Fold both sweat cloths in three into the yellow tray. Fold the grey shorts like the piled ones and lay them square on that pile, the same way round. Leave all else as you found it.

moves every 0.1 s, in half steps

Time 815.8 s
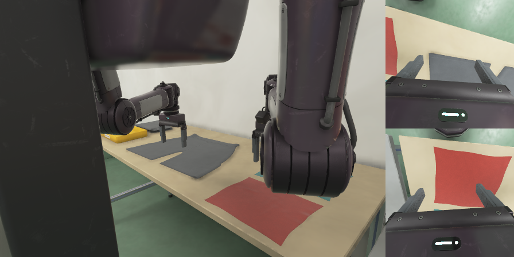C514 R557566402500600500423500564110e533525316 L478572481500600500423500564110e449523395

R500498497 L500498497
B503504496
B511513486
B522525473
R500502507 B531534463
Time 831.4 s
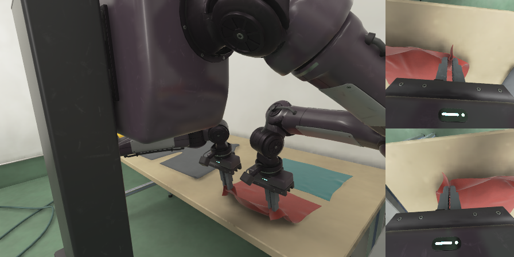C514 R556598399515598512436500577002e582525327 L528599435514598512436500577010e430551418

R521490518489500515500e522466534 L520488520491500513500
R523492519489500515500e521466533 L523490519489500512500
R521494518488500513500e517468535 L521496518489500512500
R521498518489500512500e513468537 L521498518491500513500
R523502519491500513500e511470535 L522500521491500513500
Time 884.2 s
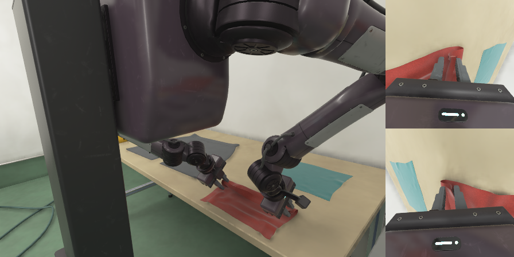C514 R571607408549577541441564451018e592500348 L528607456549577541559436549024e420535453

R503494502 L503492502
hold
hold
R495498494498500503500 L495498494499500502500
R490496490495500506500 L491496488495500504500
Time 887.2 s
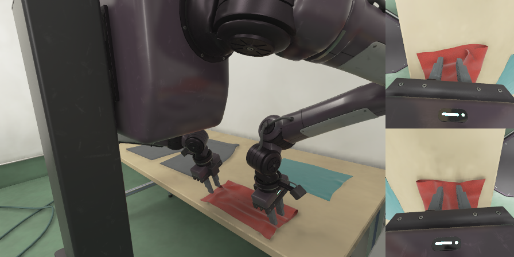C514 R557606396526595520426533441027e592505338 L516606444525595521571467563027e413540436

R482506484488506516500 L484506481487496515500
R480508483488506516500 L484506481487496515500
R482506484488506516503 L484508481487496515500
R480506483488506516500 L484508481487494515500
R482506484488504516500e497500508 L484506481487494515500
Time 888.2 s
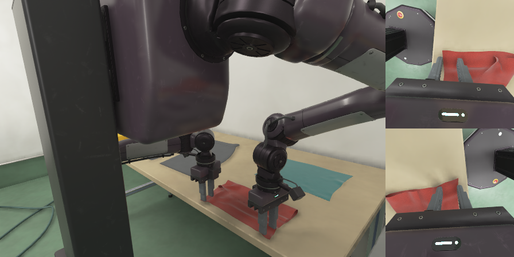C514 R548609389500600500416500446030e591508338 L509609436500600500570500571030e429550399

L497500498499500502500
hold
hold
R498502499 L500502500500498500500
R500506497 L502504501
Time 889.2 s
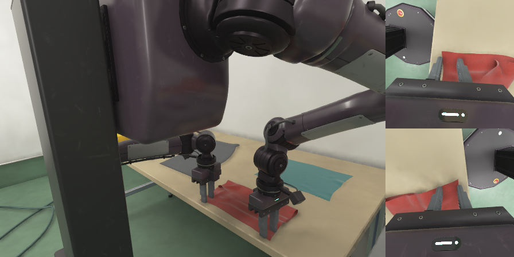C514 R549612389500600500415500447030e591509338 L509611437500600500567500574030e430551400

R498504499
L498506499500500500500
R498504499500500500494 L498506499500500500494
hold
hold
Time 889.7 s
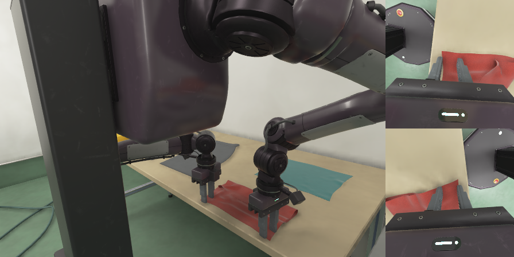C514 R549612389500600500415500447030e591509338 L509611437500600500567500574030e430551401

hold
hold
hold
R500504500500502500496 L497506500500500500496
R502504501 L499506502
R502504501498500499495 L502506501499500502494
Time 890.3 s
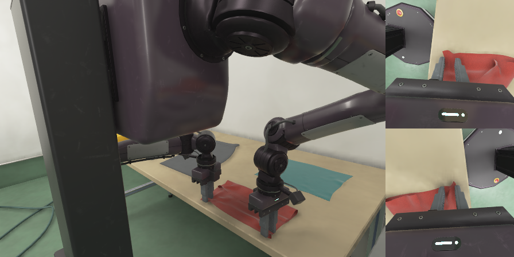C514 R549612389500600500415500447021e591509338 L510611437500600501567500574021e430551401

R503504502 L503506502
R503504502500500500495 L503506502500500500497
R505504504 L500506503
R503504502500500500497 L500506503498500499496
R503504502 L503506502
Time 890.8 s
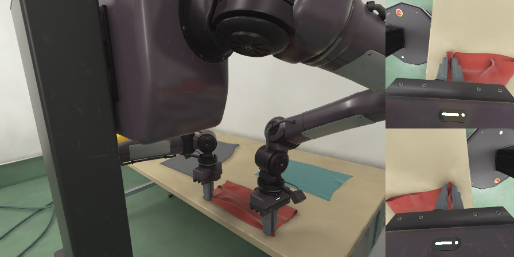C514 R550612390500600500415500447009e591509338 L511611438500600500567500575008e432551401

R503504502500500500495 L502506501500500500495
R505504504 L502506501
R505504504 L502506504
R505504504 L504506505
R503504502
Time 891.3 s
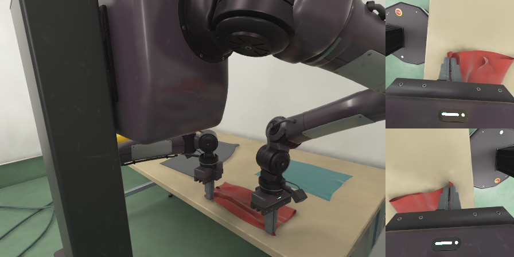C514 R551612391500600500415500447003e591509338 L512611439500600500567500575002e433552401

hold
hold
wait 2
Le492498504
hold
Le487498508
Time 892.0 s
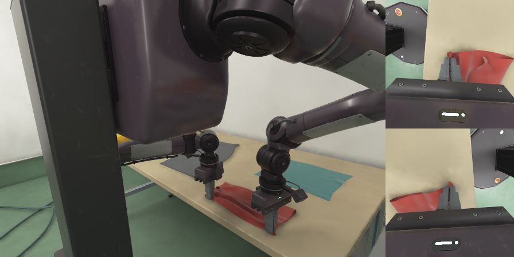C514 R551612391500600500415500447003e591508338 L512611439500600500567500575002e432551401

hold
Le487498508
hold
R502500501 L498502499500502500500
R502492501499500502500 L500496500499502502500e505502504
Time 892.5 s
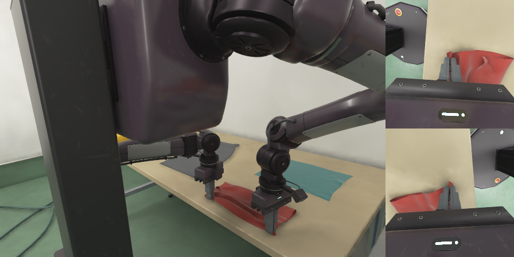C514 R551612391500600500415500447003e591509338 L512611439500600500567500574002e430551402

R503486502498498503500 L500488503498502503500e510502503
R503482502498498503500 L502484501496502505500e516502499
R503482502495498504500 L503484502495502504500e520504500
R502484504495498504500 L504484505495502504500e522506501
R505484506496498505500 L505482506496502505500e526506502
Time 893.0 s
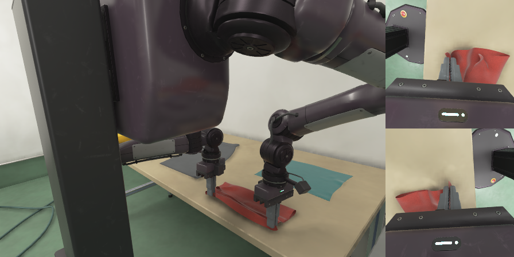C514 R553608392496600496416495446003e592506339 L513608440496600496568506573002e434552402

R507482508496498505500 L507482508496502505500
R508482509495498506500 L507484510496502505500
R510484510495496506500 L509484512495502506500
R512486511495496506500 L511484513495504506500
R513486512495496506500 L512486514495504506500
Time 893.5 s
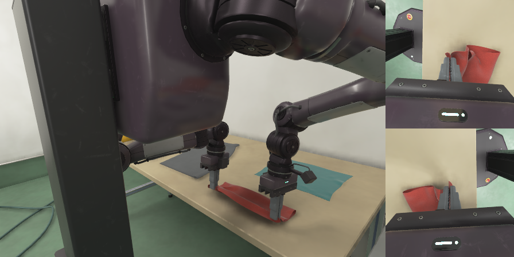C514 R555604395491599493418489444003e592504341 L515604443491599493569511571002e442553404

R515488513494498505500 L512488514494502505500
R515490513494498505500 L513490517494502505500
R515492513495498506500 L514492518495502506500
R517494515495496506500 L514494518495502506500
R517496515495496506500e497490525 L514496518494504505500
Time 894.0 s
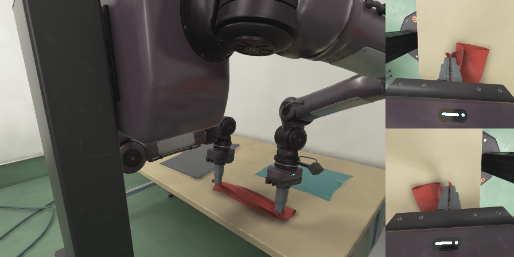C514 R560601399485598487421480443003e592502345 L520601448484598487570520568002e451554407

R515500513495498506500e495488526 L514500515494504505500
R516502512495498506500e494488528 L514502515495502506500
R515504513495496506500e491492533 L513504517495502506500
R513508512495496506500e489494532 L511506515494504505500
R512508511495498506500e489494532 L511508513494504505500
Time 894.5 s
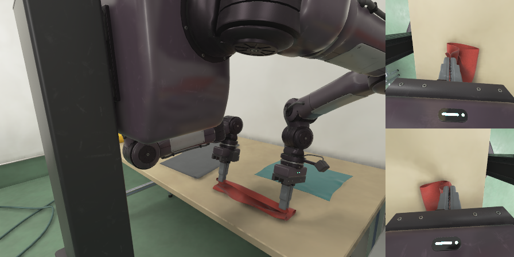C514 R564602403479596482424472442002e590499353 L524602452479596483571527565002e460554412

R511510508495498506500e488494531 L509510512495502504500
R510510507496498505500e487500528 L507510510495502504500
R508510506496498505500e486500529 L506510509496502505500
R508512503496498505500 L505510506496502505500
R506510505496498505500 L504512505496502505500
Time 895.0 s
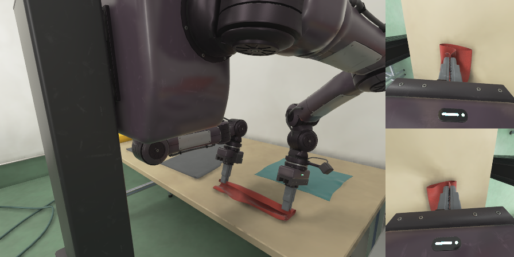C514 R568605406473594478427465441002e587499360 L527605455473594478571535562002e466553416

R503510502 L504510505495502504500
R503510502498498503500 L502510504496502502500
R503508500498498503500 L500508503498502503500
R501506498498498503500 L499506502
hold
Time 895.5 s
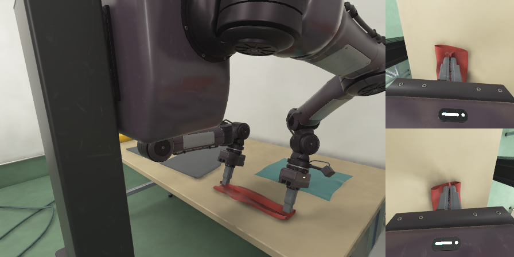C514 R569608407470592475429461441002e584501364 L528608456470592475570539559002e469552419

hold
hold
R496496495498500499507 L495498496500500500510
R493496492498500499514 L492496494500500500514
R493496492 L492496494
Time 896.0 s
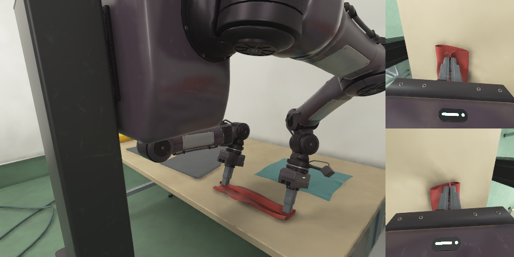C514 R568608407470592474429461441002e584501364 L528608456470592475570539559002e469552418

R493496492500500500522 L492494494500500500522
R493494492 L490496493
R494494495501500498500 L495496494
R499496502505500494500 L502496501504500495500
R508500509509500492500 L511498508508500489500
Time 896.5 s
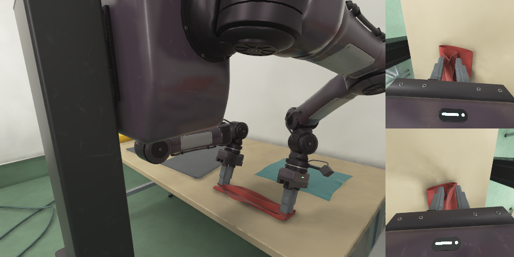C514 R568607406472593476429463441024e586500361 L526607455471593476571537560024e467553417

R513500509511500488500 L513500512511500488500
R512498511511500488500 L513500512511500488500
R513498512511500488500 L513500509511500488500
R513500512509500487500 L513498509509500487500
R515500511509500487500 L513498512509500487500
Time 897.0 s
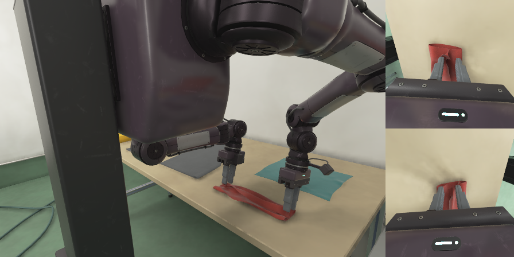C514 R572607409483597485425477438024e588498358 L531607458482597485574523563024e464553416

R515498511511500488500 L512500514511500488500
R513498512511500488500 L513500512511500488500
R512496511511500488500 L513498509508500489500
R510490507507500490500 L510490507507500490500
R506482505505500494504 L505482506508500493504
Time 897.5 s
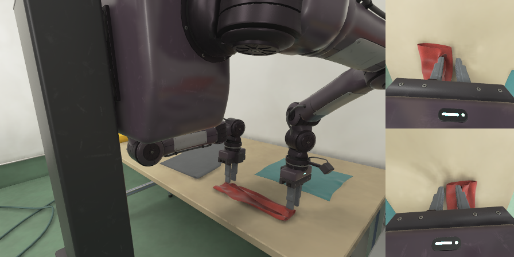C514 R575607412492599493424490436024e590497355 L534607461492599493576511564024e461554416

R504476505508500493500 L504476505508500493500
R502474504508500493506 L505474504506500492506
R505476504506500492500 L505476504506500492500
R503480502505500494500 L505480504505500494500
R502488501 L502488501
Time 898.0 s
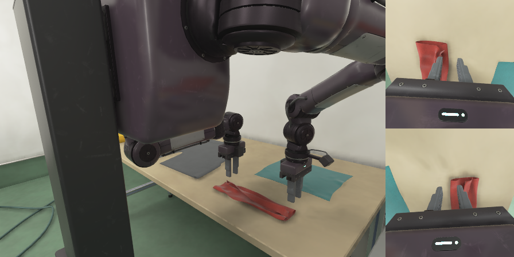C514 R577601413499600499423499436030e592493352 L536601463499600499576501564030e459554416

hold
hold
R498498499
hold
hold
R492500494501500498496 L494500491501500498496
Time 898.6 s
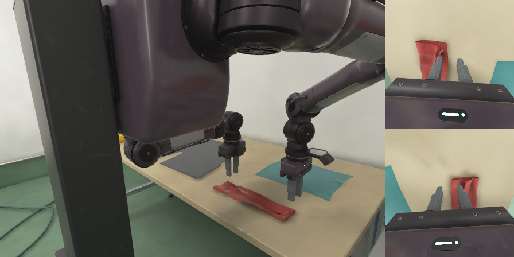C514 R577600414500600500423500436030e592493352 L536600463500600500576500564030e459554416

R484502491502500497491 L491502481502500497491
R478504486502500497500 L489502475504500498500
R476504485502500497485 L488502469504500498490
R476504482502500497500e502502494 L488506466502500497500
R474504481504500495494e502500494 L486506465504500495495
